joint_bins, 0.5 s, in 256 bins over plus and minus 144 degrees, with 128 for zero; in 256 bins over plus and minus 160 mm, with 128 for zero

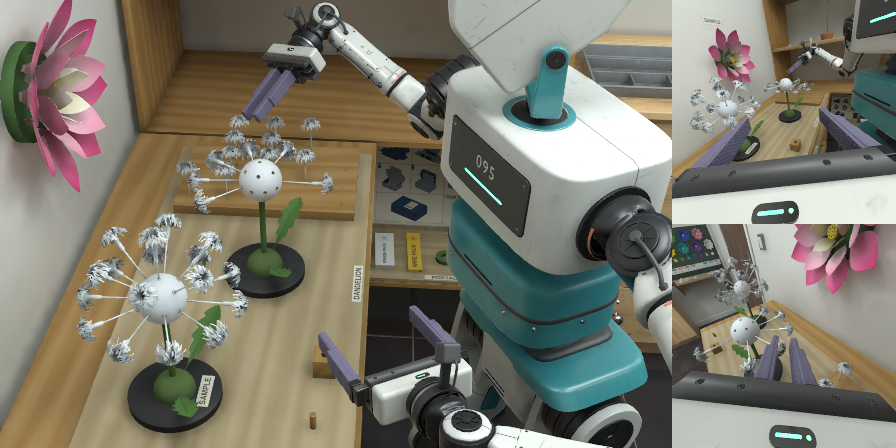R joints -28 43 78 88 -72 99 -47, 295 -584 1045, 78 46 -43, 39 -89 -24, 21. L joints 50 72 -66 119 156 -45 90, 360 79 1064, -1 -98 -17, -100 1 0, 128. Torso joints 392. Base. Camera 781 881 1924, -33 -73 -60, -91 41 1

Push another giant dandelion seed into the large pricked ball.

128 109 140 127 127 125 111 47 128 128 128 128 128 128 128 255 128 128 128 128
